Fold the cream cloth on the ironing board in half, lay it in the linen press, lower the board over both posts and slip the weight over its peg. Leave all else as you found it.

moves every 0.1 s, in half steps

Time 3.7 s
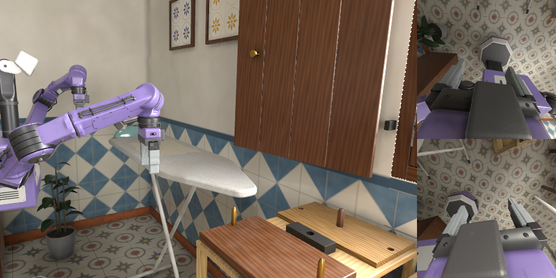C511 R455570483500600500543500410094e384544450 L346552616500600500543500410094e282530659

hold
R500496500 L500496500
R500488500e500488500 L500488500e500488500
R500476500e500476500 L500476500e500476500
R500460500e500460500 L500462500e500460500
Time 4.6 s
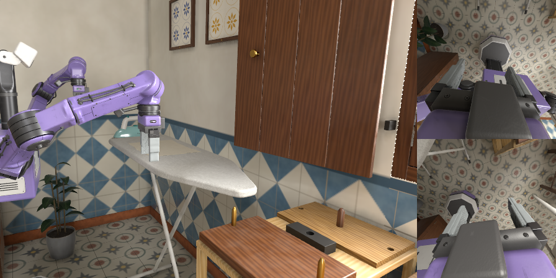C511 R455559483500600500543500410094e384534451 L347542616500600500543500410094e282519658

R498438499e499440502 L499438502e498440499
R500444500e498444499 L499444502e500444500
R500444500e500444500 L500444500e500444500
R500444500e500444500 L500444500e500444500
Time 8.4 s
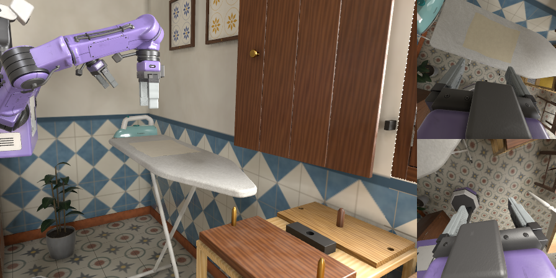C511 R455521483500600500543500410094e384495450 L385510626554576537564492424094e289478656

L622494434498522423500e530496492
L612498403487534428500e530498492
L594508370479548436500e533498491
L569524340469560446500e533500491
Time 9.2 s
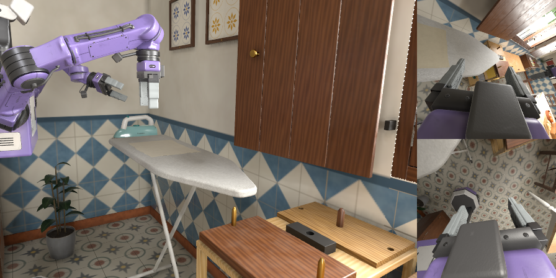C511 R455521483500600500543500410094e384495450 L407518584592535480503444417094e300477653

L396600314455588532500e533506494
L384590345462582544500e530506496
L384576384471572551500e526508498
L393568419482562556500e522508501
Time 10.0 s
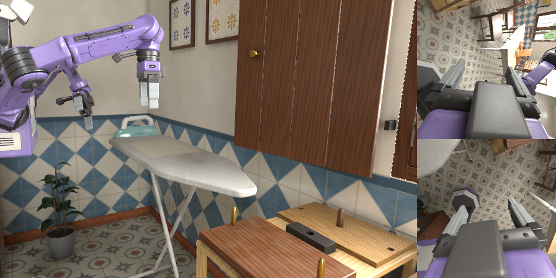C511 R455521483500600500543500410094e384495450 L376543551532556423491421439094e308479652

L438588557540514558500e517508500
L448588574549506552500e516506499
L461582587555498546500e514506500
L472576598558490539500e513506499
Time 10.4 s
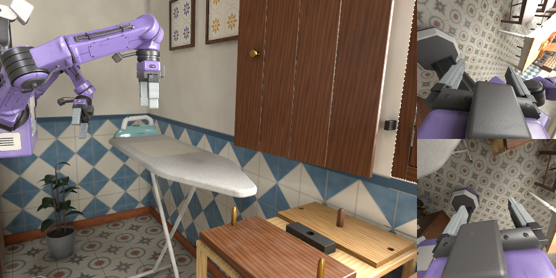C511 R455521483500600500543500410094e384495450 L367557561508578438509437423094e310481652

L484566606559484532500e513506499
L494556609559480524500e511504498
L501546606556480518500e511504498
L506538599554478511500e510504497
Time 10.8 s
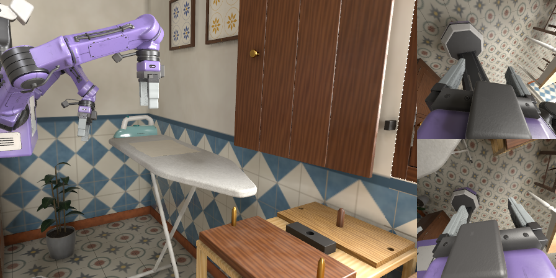C511 R455521483500600500543500410094e384495450 L365566578499594465524466409094e312482652

L510528593549478507500e510504497
L512520584544480504500e508502496
L514512574538482502500e507502497
L512508560530486499500e505500496
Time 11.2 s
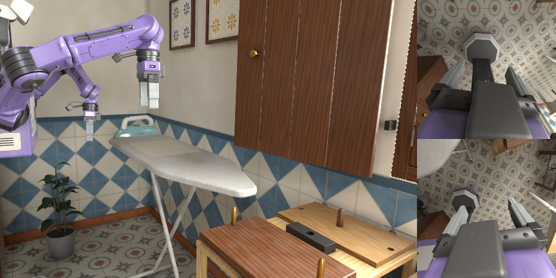C511 R455521483500600500543500410094e384495450 L367570591499599488536490407094e313482652

L510504544524488497500e504500498
L508502530517492497500e504500498
L505502518
hold
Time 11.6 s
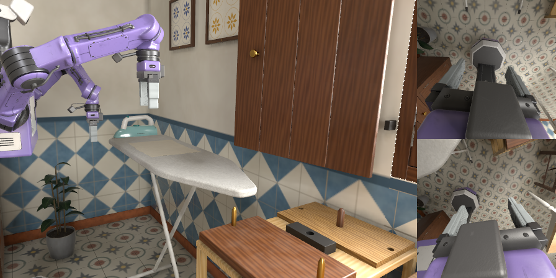C511 R455521483500600500543500410094e384495450 L368571597500600499541499409094e314483652

hold
hold
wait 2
R503500502500498497500
R510500507496494495500
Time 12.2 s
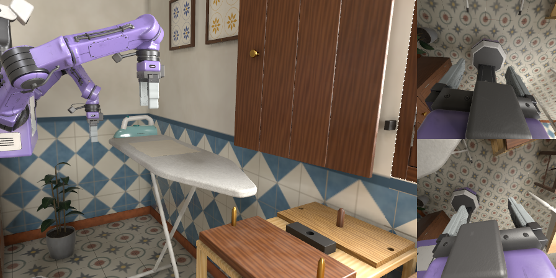C511 R456521483501600500543500410094e384495450 L368571598500600500541500409094e314483652

R518498513493488490500
R528498522489480485500
R537498531488474479500e509488519
R546498542486468475500e510486524
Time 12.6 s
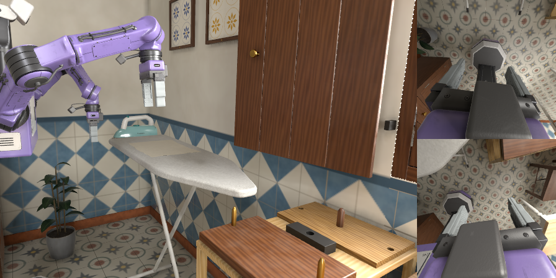C511 R460521487509599495552491415094e385495452 L368571598500600500541500409094e314483652

R554494555484462471500e511482530
R562492571483456466500e515484535
R569492590480450462500e517484539
R570490613483444458500e519486543
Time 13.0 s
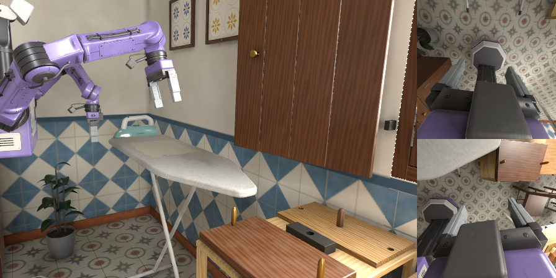C511 R470520498529595490568472432094e387492457 L368571598500600500541500409094e314483652

R570490637483436454500e521486547
R564490665487430452500e523488551
R556492691491422450500e524490556
R540494721494418449500e525492562
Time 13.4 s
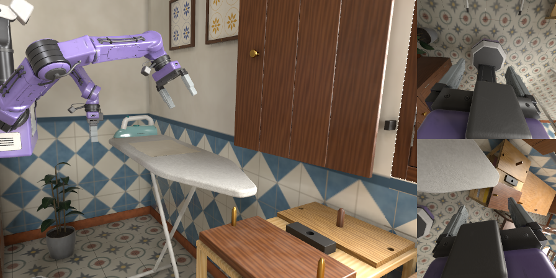C511 R480519524554584499578449463094e391489466 L368571598500600500541500409094e314482652

R520498746499412450500e526496567
R491502770505406452500e528500571
R455508789511402454500e527504573
R419510798517398455500e526508574
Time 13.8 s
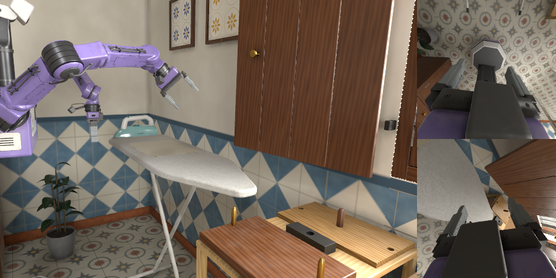C511 R479519565567568531571430500094e395489478 L368571598500600500541500409094e314483652

R393512794519394452500e523512578
R385506771513392443500e522516577
R398496731502390421500e519518574
R422486687484388388500e513516568
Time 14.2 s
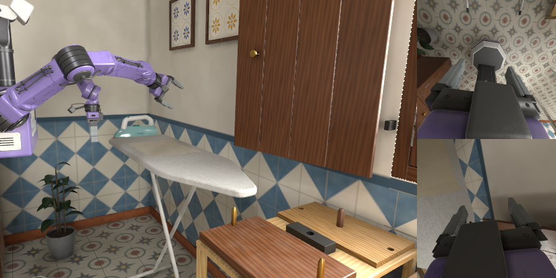C511 R462520607556545570535411529094e398490490 L368571598500600500541500409094e314483652

R440480651468388355500e504508567
R433484629455386331500
R409498619449384322500
R376520610446382323500e480488581
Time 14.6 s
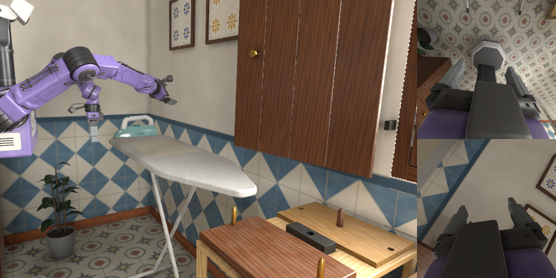C511 R451518628533523591436435540094e398490502 L368571598500600500541500409094e314483652

R354548593446378330500
R345578567445376342500
R354602534443374352500
R370620501442376364500e456486579
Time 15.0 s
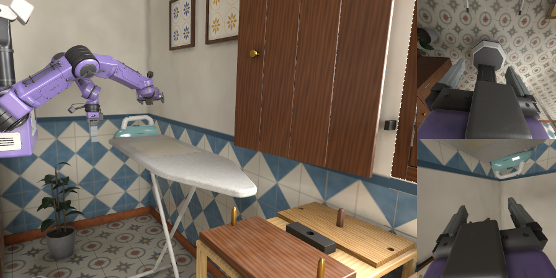C511 R427530639495540592403519486094e393488515 L368571598500600500541500409094e314482652

R396628471440378377500e454488575
R422626447440382391500e455492571
R450614428438386405500e457496565
R474600416437394416500e458498559
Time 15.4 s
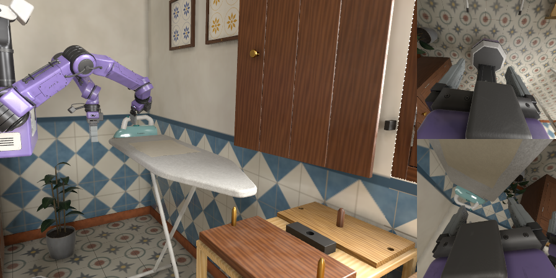C511 R415549631478575562457550425094e386487526 L368571598500600500541500409094e314483652

R494582408439402427500e459500554
R510562409441414438500
R519544413444424448500
R525528422450436457500
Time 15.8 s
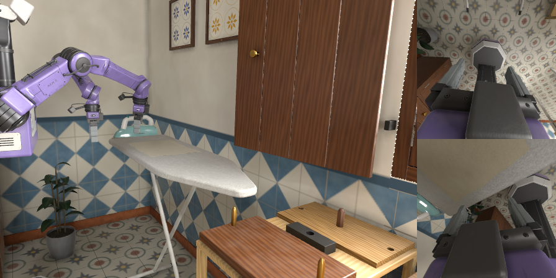C511 R416560617487596525513527405094e380487534 L368571598500600500541500409094e314483652

R526516432455446466500
R525506444462458473500
R520500458469470481500
R515498472479480488500
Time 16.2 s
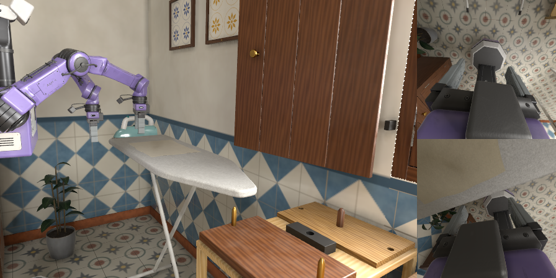C511 R420561609498600503538504407094e377487537 L368571598500600500541500409094e314483652

hold
R505500493495496497500
hold
hold
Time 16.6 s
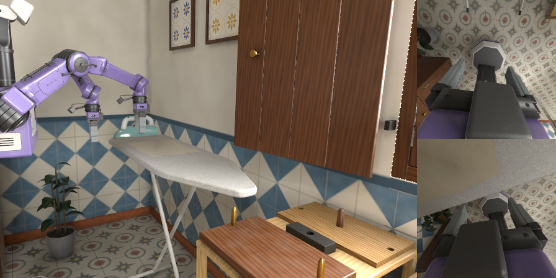C511 R421561607500600500541500409094e376487538 L368571598500600500541500409094e314483652

hold
E501504
E503522
E506547
E508566
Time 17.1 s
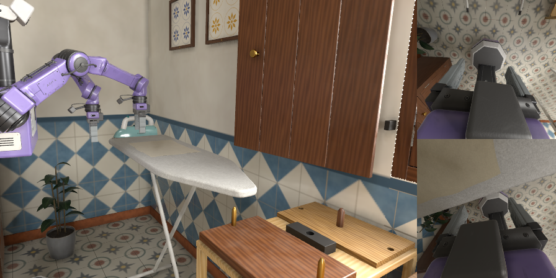C511 R420561607500600500541500409094e376487538 L368571598500600500541500409094e314483652

E507565
hold
hold
hold
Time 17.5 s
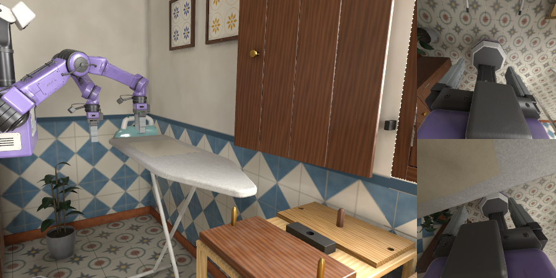C511 R420561607500600500541500409094e376487538 L368571598500600500541500409094e314483652

hold
hold
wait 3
R498500499e509500494
Re518504486
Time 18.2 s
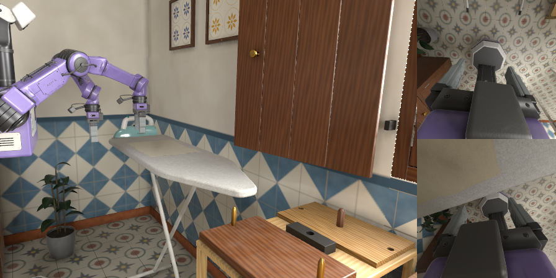C511 R420561607500600500541500409094e377487538 L368571598500600500541500409094e314483652

hold
hold
hold
hold
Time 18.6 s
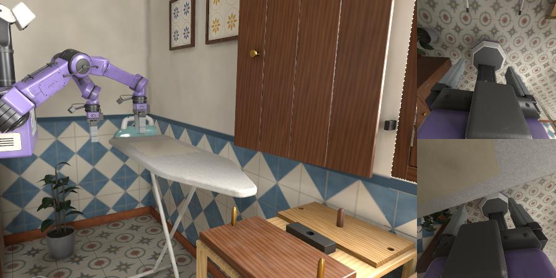C511 R420561607500600500541500409094e379488537 L368571598500600500541500409094e314483652

hold
B506500502
B517500505
B532500510
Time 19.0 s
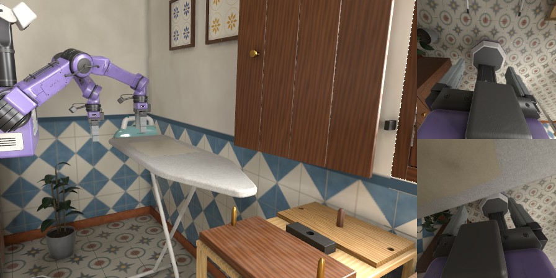C511 R422560609501600500541500409094e381488538 L371571599501600500541500409094e315483653

B545501514
B556501518
B563501520
L502500501 B567501520
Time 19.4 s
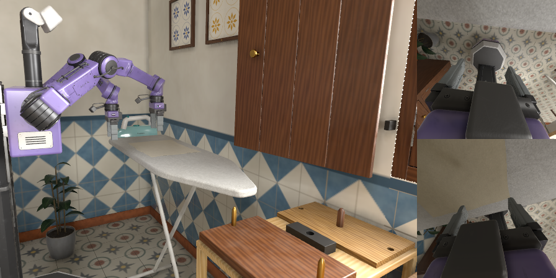C511 R440561626500600500546500411094e399488551 L389571614500600500546500411094e329483663

R499500502 B569501522
B567501521
B561501519
R500500500 B552501517
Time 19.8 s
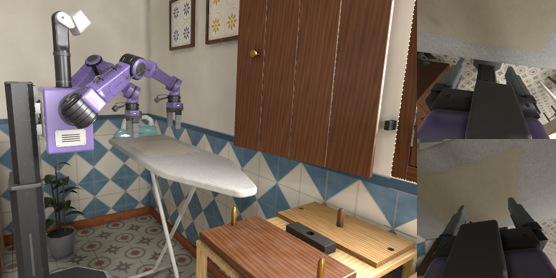C511 R458562646500600500551500414094e422488569 L408571631500600500551500414094e345483677

B542501513
B529500508
B514500503
hold
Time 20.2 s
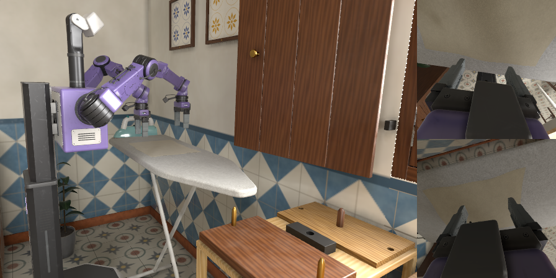C511 R465562654500600499552500415094e433488578 L415571638500600500552500415094e353483684

hold
hold
hold
hold
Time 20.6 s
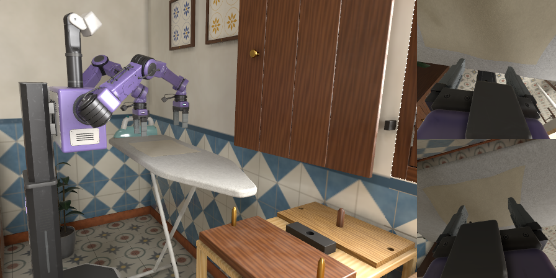C511 R464561653500600500552500415094e432488578 L414571637500600500552500415094e353483684

hold
R499498499
hold
hold
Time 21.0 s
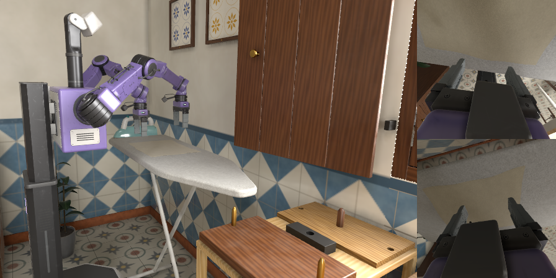C511 R464561653500600500552500415094e433488578 L414571637500600500552500415094e353483684

hold
R497510506 L501504501
R492520514500500500496 L500508500500500500496
R482540527e507532521 L500516500
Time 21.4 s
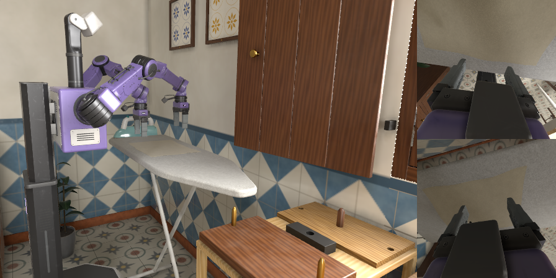C511 R464563654500600500552500415090e432489579 L414572637500600500552500415090e353483684

R476558541500498500492e516550527 L500524503500500500492
R472576548e523566531 L501532504
R473582550500498500493e520574534 L501538504500498500493
R476584541e516572530 L501546504
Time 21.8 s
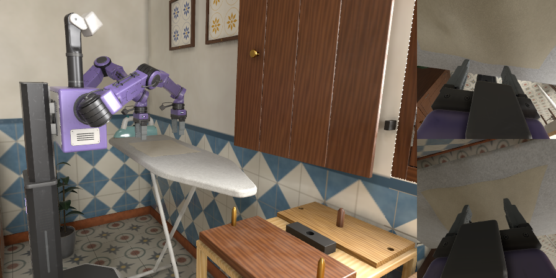C511 R460574662500600499553500415075e435498583 L415577638500600500553500415075e355484684

R480578531e516566524 L501552501
R489568517 L500552500
R494554509 L500546500
R500538503 L499534499
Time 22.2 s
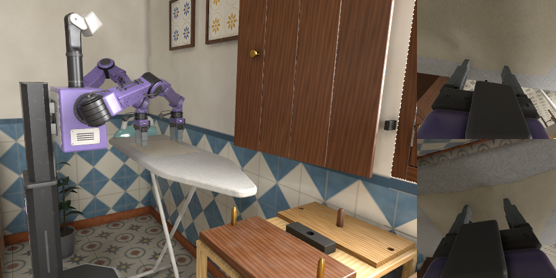C511 R458585665500600499553500415075e437507587 L415585638500600500553500415075e359487684

R500522500 L499522499
R500510500
hold
hold
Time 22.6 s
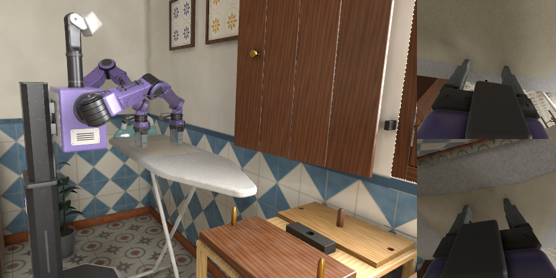C511 R458587665500600500553500415075e437508587 L414587638500600500553500415075e360487684

hold
R500502500 L501502501
R501510501 L503510503
R504522501501500501500 L503520503501500501500
R504528501 L504526501
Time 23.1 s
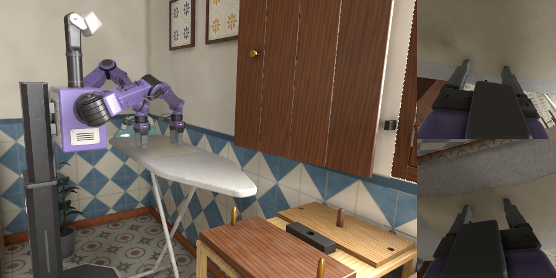C511 R458589665500600500553500415075e437509587 L415588638500600500553500415075e361488684

R504526501 L504524501
R501520501 L503520500
R500518500 L500516500
R500514500 L501512501
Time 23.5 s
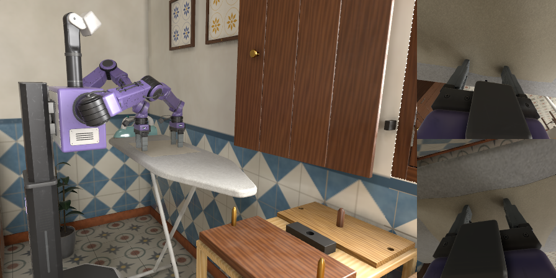C511 R458590665501600500553500415075e437511588 L415590638500600500553500415075e363489684

R500512500 L501510501
R500510500 L501508501
R500510500500500503492 L500508500499500501492
L500506500
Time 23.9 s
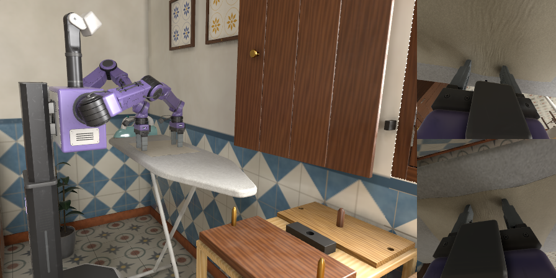C511 R458590665500600500553500415067e437510588 L415590638500600500553500415067e363489684

R500510500500500503492 L500506503500500500492
hold
R499510501500500503492 L500506503500500500492
hold
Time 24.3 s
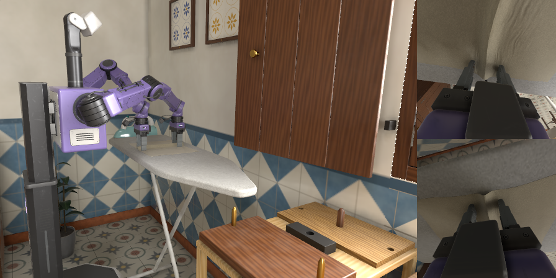C511 R458590665500600500553500415052e437510588 L415590638500600500553500415052e362488684

R499508501499500501492 L501508501499500501492
hold
R499510501500500500492 L501508501500500503492
hold
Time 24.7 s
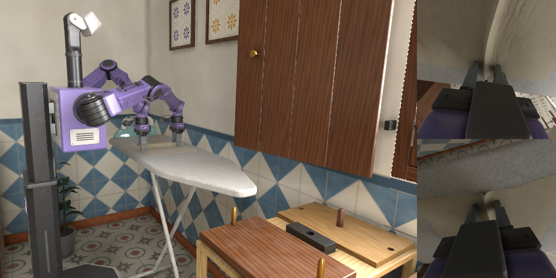C511 R458590665501600500553500415037e437510588 L415590638500600500553500415037e363489684

R499510501501500501492 L500506500500500500492
hold
R499510501500500503492 L499508501500500500492
hold
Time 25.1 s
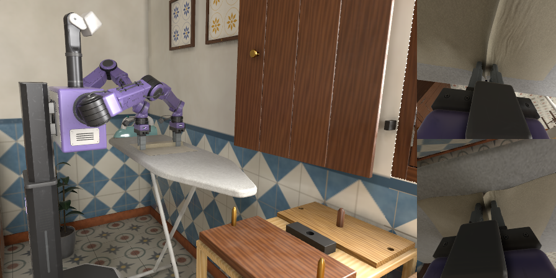C511 R458590665501600501553500415022e437510588 L415590638500600500553500415022e363488684

R499508501499500501492 L500508503500498500492
hold
R500510503499498501494 L500506503500500500494
hold
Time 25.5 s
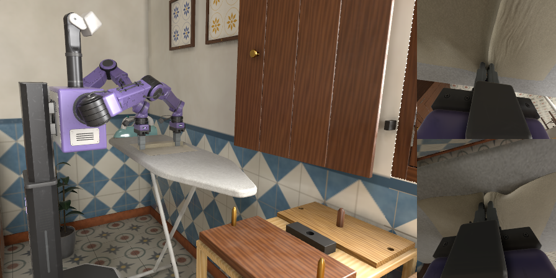C511 R458590665500600500553500415008e437510588 L415590638500600500553500415007e363488683

R500508503500500503497 L500508503500500503497
hold
R499510501500500500497 L500508503499500501497
L500508503500500500500
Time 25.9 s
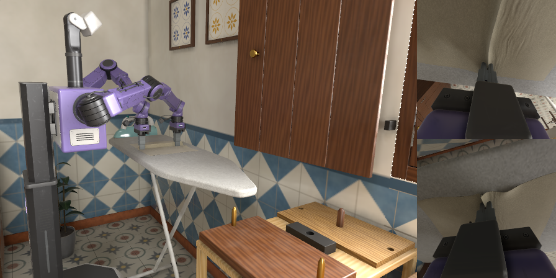C511 R458590665500600501553500415002e437510588 L415590638500600500553500415003e363488683

hold
hold
hold
Le501518513
L499508501e499544533
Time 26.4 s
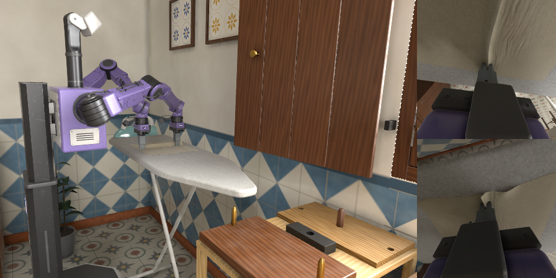C511 R458590665501600501553500415002e437510588 L415590638500600500553500415003e363488684

Le496572552
Le495590559
L499508501499500501500e495598557
Le493600550
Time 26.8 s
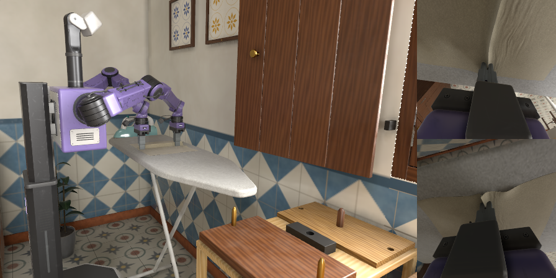C511 R458590665501600501553500415002e437510588 L415590638500600500553500415003e362500692

Le493606544
Le493604535
Le493606530
R500504503 L499504501e496584518
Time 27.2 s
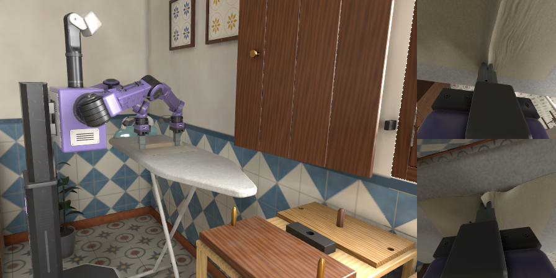C511 R458590665501600501553500415002e437510588 L415590638500600500553500415003e360515698

R500496503 L499494501e494550511
R500478503500500503500 L499478501
R500456503 L499456501
R497430506504500504500 L497430506504500504500
